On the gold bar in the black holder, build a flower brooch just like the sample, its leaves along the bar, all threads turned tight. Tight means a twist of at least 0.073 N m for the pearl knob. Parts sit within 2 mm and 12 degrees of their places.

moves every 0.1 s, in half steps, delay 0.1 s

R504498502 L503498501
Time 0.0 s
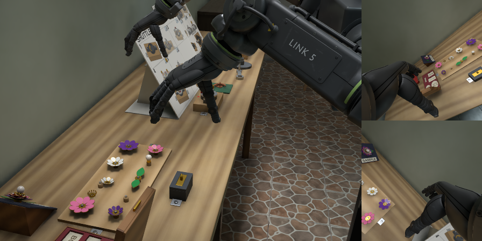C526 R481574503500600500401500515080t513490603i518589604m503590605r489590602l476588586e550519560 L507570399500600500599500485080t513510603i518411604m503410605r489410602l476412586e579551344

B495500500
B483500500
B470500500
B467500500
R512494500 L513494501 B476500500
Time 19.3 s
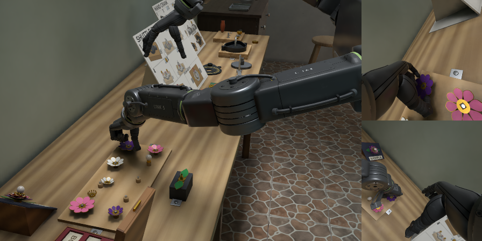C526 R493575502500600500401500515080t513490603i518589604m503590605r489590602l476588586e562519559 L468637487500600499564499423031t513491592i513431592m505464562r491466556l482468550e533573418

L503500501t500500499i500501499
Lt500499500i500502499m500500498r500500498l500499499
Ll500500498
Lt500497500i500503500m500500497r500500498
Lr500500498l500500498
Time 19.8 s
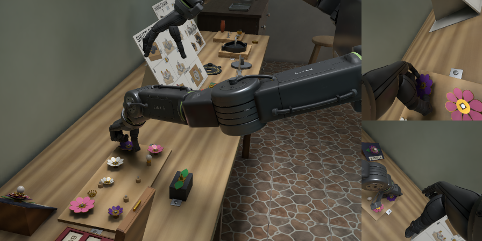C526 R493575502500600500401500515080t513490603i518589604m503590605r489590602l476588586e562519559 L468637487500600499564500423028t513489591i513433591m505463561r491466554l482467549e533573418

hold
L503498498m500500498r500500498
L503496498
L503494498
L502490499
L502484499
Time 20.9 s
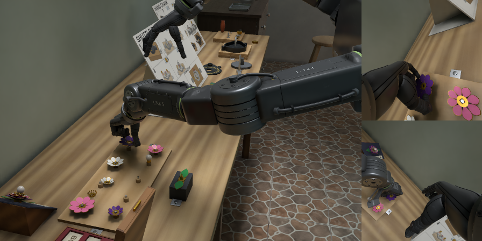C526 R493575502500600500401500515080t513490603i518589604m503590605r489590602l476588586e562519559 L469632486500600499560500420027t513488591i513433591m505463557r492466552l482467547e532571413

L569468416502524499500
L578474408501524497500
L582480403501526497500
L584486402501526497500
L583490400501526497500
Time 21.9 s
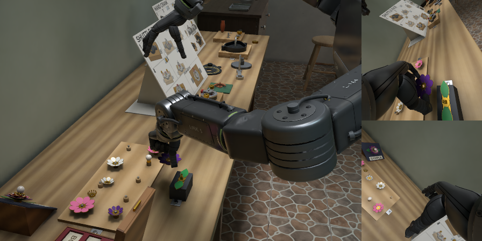C526 R493574501500600500401500515080t513490603i518589604m503590605r489590602l476588586e562519559 L499625449499600500528500404027t513488591i513433591m505463557r492466552l482467547e548564369

L528512470501526497500
L515514486499522498500
L507512496499514498500
hold
hold
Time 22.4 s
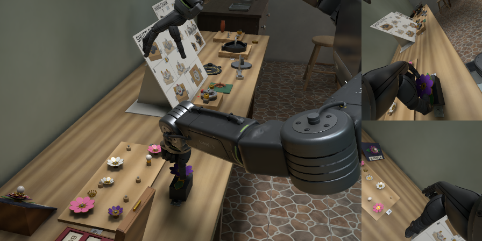C526 R493575501500600500401500515080t513490603i518589604m503590605r489590602l476588586e562519559 L505627442500600500512500401027t513488591i513433591m505463557r492466552l482467547e552566364

L503498501500502500500
hold
hold
hold
L502500503
L502502503
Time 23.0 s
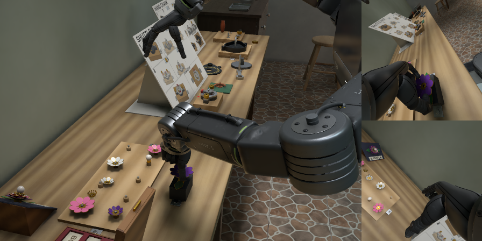C526 R493575501500600500401500515080t513490603i518589604m503590605r489590602l476588586e562519559 L505628442500600500511500401027t513488591i513433591m505463557r492466552l482467547e552566365

L502508503
L501512502
L501514502
L503516501
L503514501
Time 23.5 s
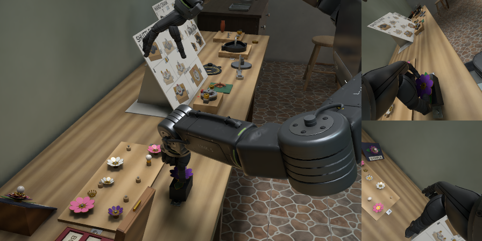C526 R493575501500600500401500515080t513490603i518589604m503590605r489590602l476588586e562519559 L505629443500600500511500401027t513488591i513433591m505463557r492466552l482467547e552567365

L503514501
L503514501
L503516501
hold
hold
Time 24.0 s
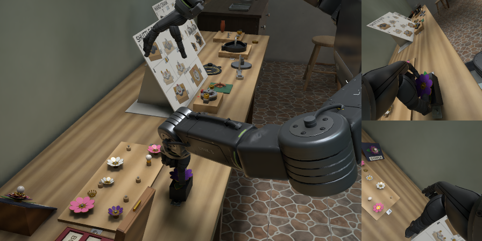C526 R494574501500600500401500515080t513490603i518589604m503590605r489590602l476588586e562519558 L505630443500600500511500401027t512488591i513433590m505463557r492466552l482467547e552567366

Lt501497500i500502500r500499499l500499499
hold
Lt501496500i500502500
hold
hold
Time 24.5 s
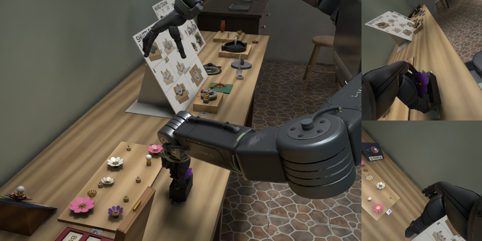C526 R493574501500600500401500515080t513490603i518589604m503590605r489590602l476588586e562519559 L505632443500600500511500401023t513485591i513436591m505464557r492465551l482466546e552568366

L503496501t501498500i501505501m500500505r500501505l501501504
L503494501
L503488501t500498500i500505500
L501486502t500497500i500505500
L501486502t500496500i500505500
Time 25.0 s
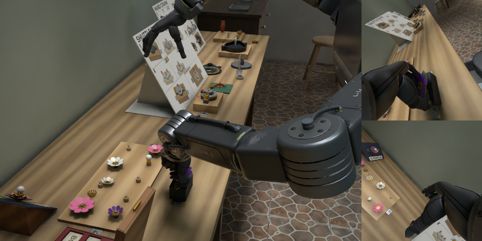C526 R493575501500600500401500515080t513490603i518589604m503590605r489590602l476588586e562519559 L505632443500600500511500401017t514483591i514442592m505464562r492466555l482467550e552568366

L501490502i501505500
L503492501t501496500i501505500
L503496501i501505500
Lt500497500i500505500
Lt500496500i500505500
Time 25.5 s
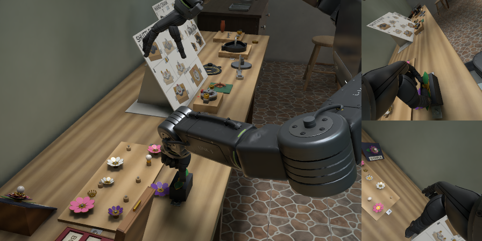C526 R493575501500600500401500515080t513490603i518589604m503590605r489590602l476588586e562519559 L505630443500600500511500401009t515477591i515449592m505464562r492466556l482467550e552567365

Lt500496500i501505500
Lt500496500i501505500
Lt500496499i501505499
Lt500496499
Lt500496500i500501500
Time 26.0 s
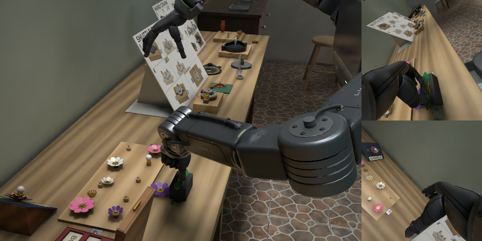C526 R493575501500600500401500515080t513490603i518589604m503590605r489590602l476588586e562519559 L505630443500600500511500401000t515472591i516456592m505464562r492466556l482467550e552567365

Lt500496500
Lt500496500
Lt500496500
Lt500504500i499493499
L503498501t500511499i498486498
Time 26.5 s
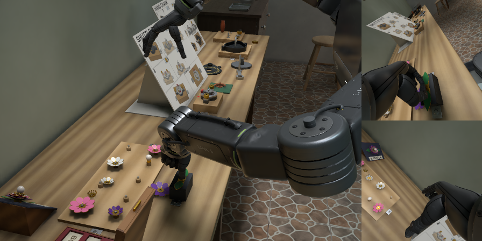C526 R493574501500600500401500515080t513490603i518589604m503590605r489590602l476588586e562519559 L505630443500600500511500401000t514468591i516456592m505464562r492466556l482467550e552567365

Lt499518499i497481498
Lt499518501i498482500
Lt498515503i498483504
Lt499512505i499488505
hold
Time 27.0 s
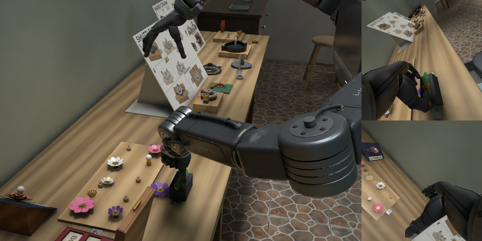C526 R493575501500600500401500515080t513490603i518589604m503590605r489590602l476588586e562519559 L505630443500600500511500401026t513487591i513433592m505464562r492466556l482467550e552567365

hold
L501498502
L501496502
L501494502
L503492501
L501488502
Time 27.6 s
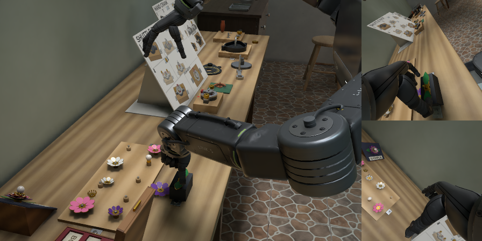C526 R493575501500600500401500515080t513490603i518589604m503590605r489590602l476588586e562519559 L505630443500600500511500401037t513495595i513426596m505464562r492466556l482467550e552567365

L498480501
L488478503501504502500
L472486504502512503500
L458500506501518504500
L453516505502522506500
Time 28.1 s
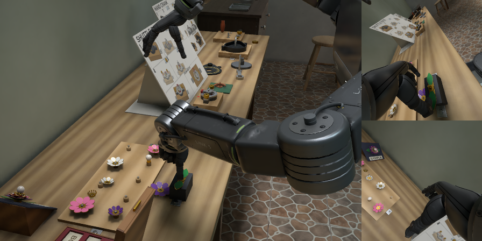C526 R493574501500600500401500515080t513490603i518589604m503590605r489590602l476588586e562519559 L503626443500600501509501400037t513495595i513426596m505464562r492466556l482467550e551566366

L456528505502524506500
L464538504503526508500
L476542504501526509500
L487542502501526509500
L494532502500520507500
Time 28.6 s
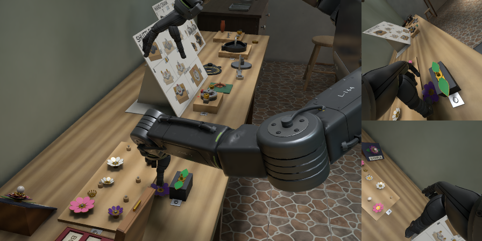C526 R493575501500600500401500515080t513490603i518589604m503590605r489590602l476588586e562519559 L493632444496600503491502400037t513495595i513426596m505464562r492466556l482467550e546572374

L498518501501512504500
hold
hold
Lt500499500i500502500
Lt500497500i500504500m500500498r500500498l500500499
L503498501t500499500i500501500m499500500r500501500l500501500
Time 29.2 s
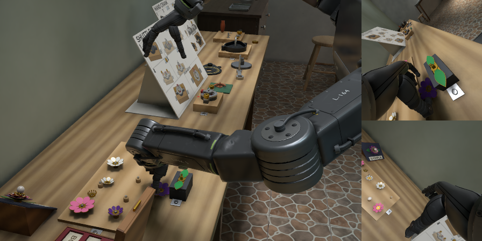C526 R493574501500600500401500515080t513490603i518589604m503590605r489590602l476588586e562519559 L492637444493600504481502402037t513494595i513427596m505464562r492466556l482467550e545574377

Lt500498500i500502500m500500499r500500499l500500499
Lm500500498r500500498l500500498
Li500502500
Lt500499500m500500497r500500498
Lr500499498l500499498
hold
L502506499501502502500m500500499
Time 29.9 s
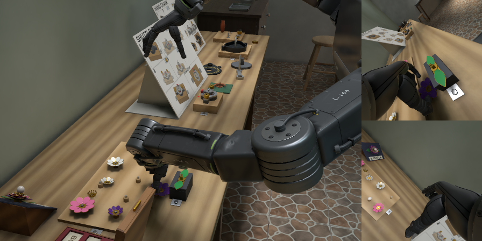C526 R493575501500600500401500515080t513490603i518589604m503590605r489590602l476588586e562519559 L492637444493600504482502402032t513492595i513430596m505463558r492466552l482466546e545574377

L501512497r500500499
L501518497
L501518497
L502516499
L502514499t500502498i500498498m500500505r500501505l500501504
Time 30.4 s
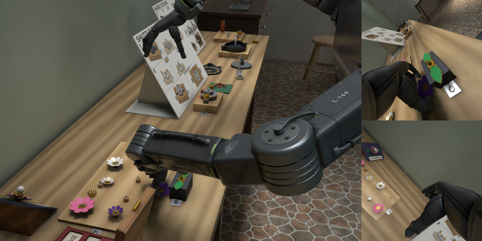C526 R493575501500600500401500515080t513490603i518589604m503590605r489590602l476588586e562519559 L492640443493600504481503402032t513491595i513430596m505463557r492466551l482466546e545576377

L503510501t500498495i500501495
L503506501i500502496
Lt500497497i500503498
L501500502t500497499i500504500
Lt500498500r500500499
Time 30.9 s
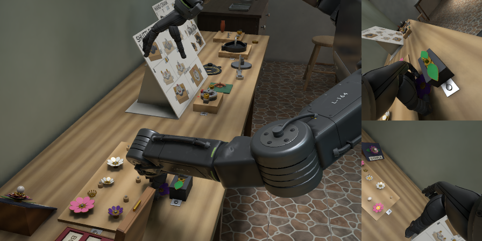C526 R493574501500600500401500515080t513490603i518589604m503590605r489590602l476588586e562519559 L492642443492600504481503402029t513489591i513432592m505463562r492467556l482467550e546577378

Li501503499m500500498r500500498l501500498
Lm500500497r500500497
Li500502499
Lm500500497r500500498l500500498
L503498501
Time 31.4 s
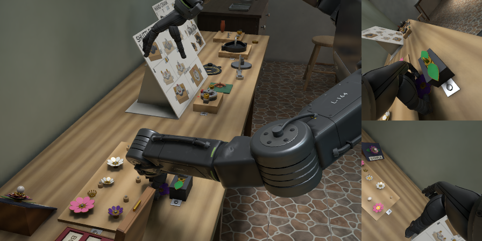C526 R493575501500600500401500515080t513490603i518589604m503590605r489590602l476588586e562519559 L492642443492600504481503402028t513489591i513433591m505463560r492467553l482467548e545577378

L503496501
L503494501
L501488502m500500499r500499499l500499499
L501484502e494488502
L500476500500498500500t500497499i501504499
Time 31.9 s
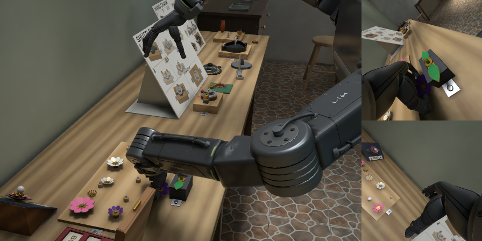C526 R493575501500600500401500515080t513490603i518589604m503590605r489590602l476588586e562519559 L492640443492600504481503402028t513489591i513433591m505463557r492466551l482466546e545576377

L500466500499494498500
L498454501498488497500
L501446502498484497500
L508440502499484496500
L519440500499484496500
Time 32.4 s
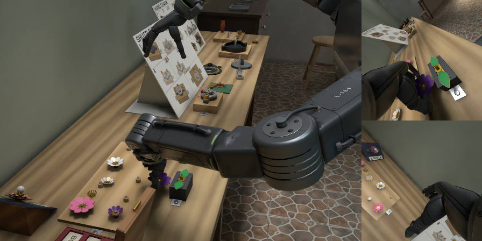C526 R493575501500600500401500515080t513490603i518589604m503590605r489590602l476588586e562519559 L492633443494600503488502401027t514488591i513433591m505463557r492466551l482466546e545572376

L531446499499484496500
L544460497498482494500
L553478496498482494500
L559496495498484494500e522486469
L553510496499484496500e520492475
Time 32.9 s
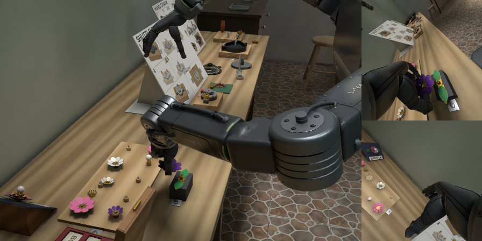C526 R493575501500600500401500515080t513490603i518589604m503590605r489590602l476588586e562519559 L499624443497600501500501400027t514488591i513433591m505463557r492466551l482466546e549567368

L535516499499484496500e513496484
L519518500499486496500
L507514500499490496500
L503508501499494498500
hold
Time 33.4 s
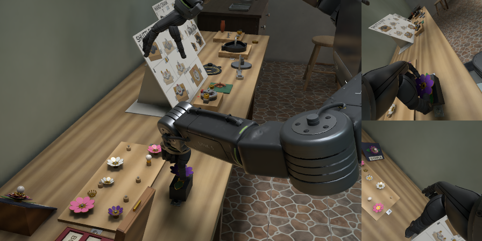C526 R493575501500600500401500515080t513490603i518589604m503590605r489590602l476588586e562519559 L505627442500600500510500401027t514488591i514433591m505463557r492466551l482466546e552566365

hold
hold
L503500501501500487500
L500502500503502479500
L500506500503502479500
L501512502
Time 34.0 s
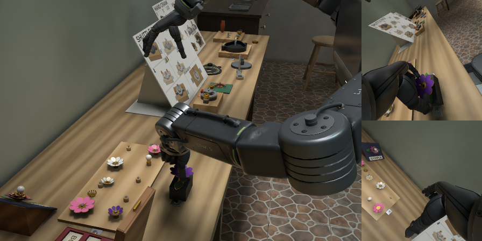C526 R493574501500600500401500515080t513490603i518589604m503590605r489590602l476588586e562519559 L505628442505600501511500401027t514488591i514433591m505463557r492466551l482466546e551567366

L503514501
L504516502
L503514501
L503512501
L503510501
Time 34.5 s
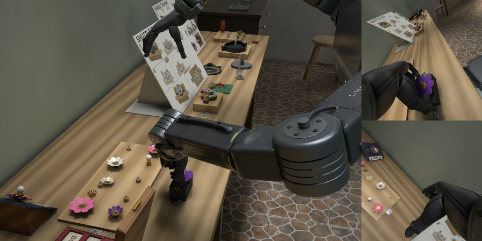C526 R493574501500600500401500515080t513490603i518589604m503590605r489590602l476588586e562519559 L505631442511599502510500401027t514488591i514433591m505463557r492466551l482466546e551569367

hold
hold
L503500501
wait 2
Lt500499500i500503500m500500501
Lt500502502i500499502m500500502r500500502l500500501
Lt500505503i499495504m500500504r500501502l500501503
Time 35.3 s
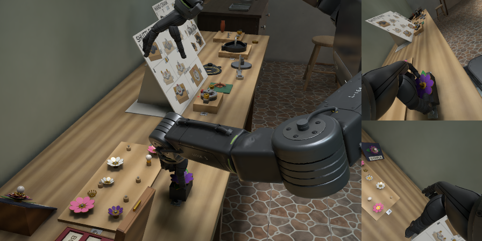C526 R493575501500600500401500515080t513490603i518589604m503590605r489590602l476588586e562519559 L505632442511599502510500401027t513488591i513433591m505463557r492466551l482466546e551569367

Lt500506503i499493505m500500505r500501503
L501500502t499507504i499493504r500500502
Lt499506503r500500502l500500501
Lt499503501l500500501
Lt499501500i500501500
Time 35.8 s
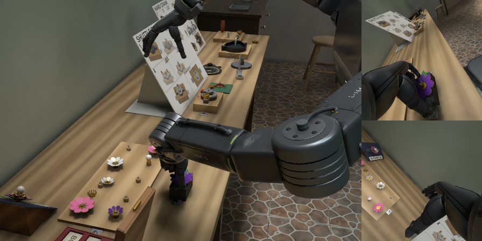C526 R493575501500600500401500515080t513490603i518589604m503590605r489590602l476588586e562519559 L505632442511599501510500401038t513495595i512425597m505463563r492466555l482467549e550569367

hold
L502498499
L502494499
L503492501
L502486503t500499500i500500499
L501478504
L495472518498494501500t500495496i500504495
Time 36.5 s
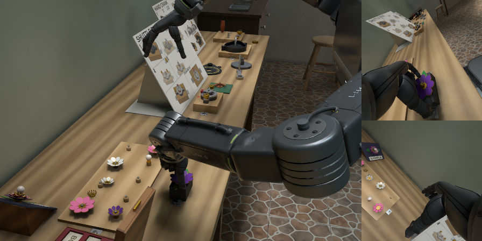C526 R493575501500600500401500515080t513490603i518589604m503590605r489590602l476588586e562519559 L505631442511599501510500401038t512495595i512427596m505463563r492467555l482467550e551569367

L485470539499484503500t500497500i500503500m500500499
L475474564498476504500t500497500i500503500m500500497r500499498l501500499
L465480585499470506500t500499498i500501498m500500499r499500500l501500500e458488552
L461488597497468507500t501498498i501502499
L460494603498468508500t500498498m500500499r500500499l500500499
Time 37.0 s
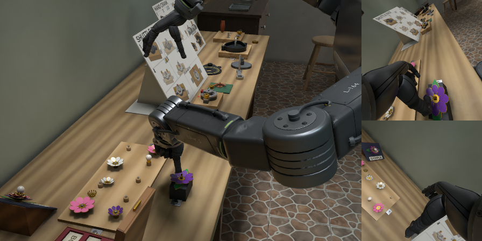C526 R493574501500600500401500515080t513490603i518589604m503590605r489590602l476588586e562519559 L501626451509600501521499402032t512491594i512430594m505463561r492466554l482467549e546567372

L458500604498468508500t500500499i500500499m500500501r500500501l500500501
L458504604500468507500t500499500i500501499m500500501r500499500l500499500
L461512600500466507500t500499500i500501499m500500499r500500499l500500499
L464520591498466508500m500500497r500500498
L473526573498468508500r500500498l500500498e476508576
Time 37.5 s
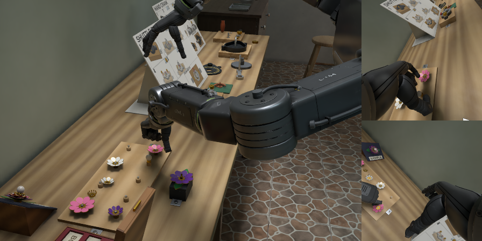C526 R493575502500600500401500515080t513490603i518589604m503590605r489590602l476588586e562519559 L491627472505600501544499410029t513490592i513432592m505463562r491466555l482467549e537567388

L482528550498470508500m500500498r500500498l500500498
L492522527500476507500m500500498
L498512511501484504500r500499498l501500499
hold
hold
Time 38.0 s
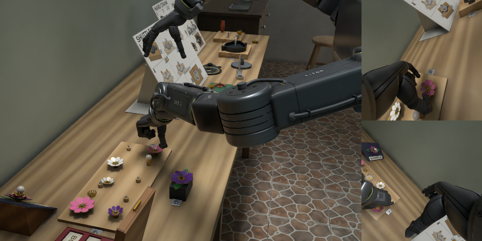C526 R493575502500600500401500515080t513490603i518589604m503590605r489590602l476588586e562519559 L487632483500600501560500420028t513489592i513432592m505463558r492466552l482467547e534568399

Lt500502500i500498500m500500505r500501504l500500503
Lt500500499i500501500m500500504r500501503
Lm500500501r500500501l500500501
Lt500499500r500499498l500500498
Lt500499499i500500499m500500502r500500502l500500501
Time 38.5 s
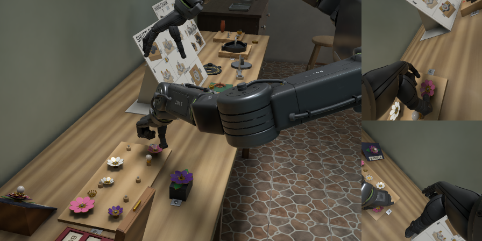C526 R493575502500600500401500515080t513490603i518589604m503590605r489590602l476588586e562519559 L487632483500600501561501421028t513489591i513433592m505463560r492466553l482467549e534569399

Li500500499r500500502
Lt500500499r500500502l500500501
Lr500500501l500500501
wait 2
L502508499498500501500
L501516497497502499500
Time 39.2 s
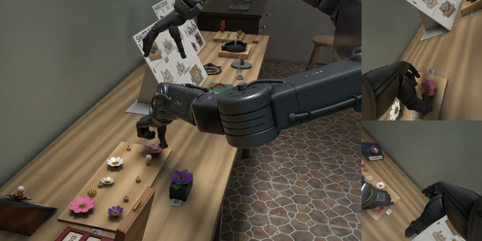C526 R493575502500600500401500515080t513490603i518589604m503590605r489590602l476588586e562519559 L487632483500600501561501421028t513489590i513433591m505464563r492466555l482467550e534569399

L502520496
L503520498
L503516501
L502514499t500498500i500503500
L502510499t501495500i501505500
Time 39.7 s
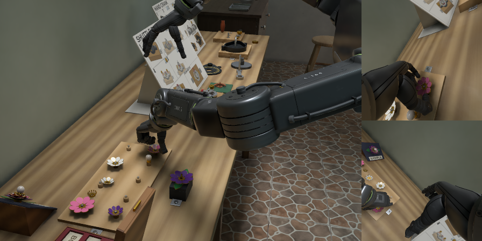C526 R493575502500600500401500515080t513490603i518589604m503590605r489590602l476588586e562519559 L487636482500600500561500420028t513489590i513433591m505464563r492466555l482467550e534570400

L502508499
Li501505500
Lt500502500i500501500
Lt499500500i500502499m500500498r500500499l501500499
Lt500499500m500500497r500500497l501500498
Lt500497500i500502500
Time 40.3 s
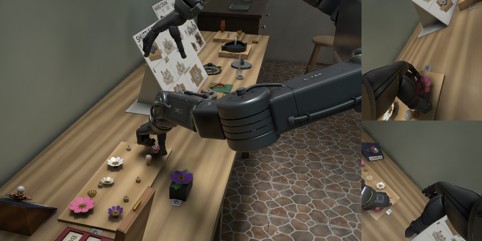C526 R493574502500600500401500515080t513490603i518589604m503590605r489590602l476588586e562519559 L487637482500600500561500420023t513486590i514437591m505464562r492466555l482467550e534571400

Li500502500m500500497l500500498
Lr500499498l500500498
L502498499m500500498
L503496501l500499499
L503494501
L503490501
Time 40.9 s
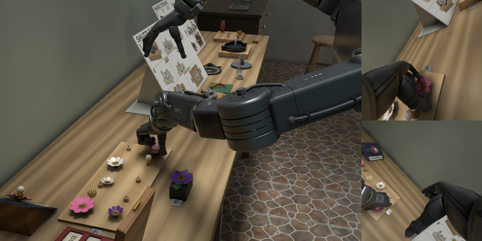C526 R493575502500600500401500515080t513490603i518589604m503590605r489590602l476588586e562519559 L487637482500600500561500420022t513485591i514438591m505463558r492465551l482467547e534571400

L502484499t500498499i500504499
L504476495500494500500
L507466488501484502500
L515458471501476502500
L525456447500472500500
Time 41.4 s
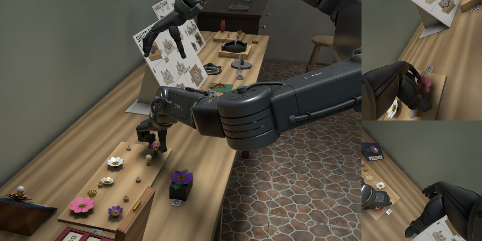C526 R493575502500600500401500515080t513490603i518589604m503590605r489590602l476588586e562519559 L487634481500600500563500422021t513484591i514438591m505463558r492465551l482466546e534570398

L535460426500470500500
L542468410500470500500e529480416
L544474404500470500500
L547482400499470498500
L548488399499470498500
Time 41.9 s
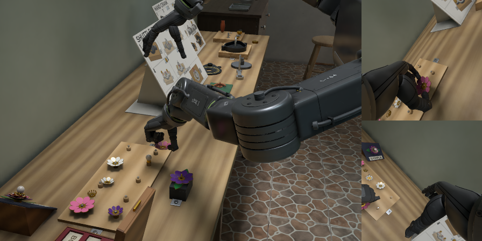C526 R493574502500600500401500515080t513490603i518589604m503590605r489590602l476588586e562519559 L494626467499600500578501438021t513484590i514438591m505463558r492465551l482466546e539566383

L548494399499470498500
L546500405499470498500
L538504420499468498500
L528508441499468498500
L517514465499470498500
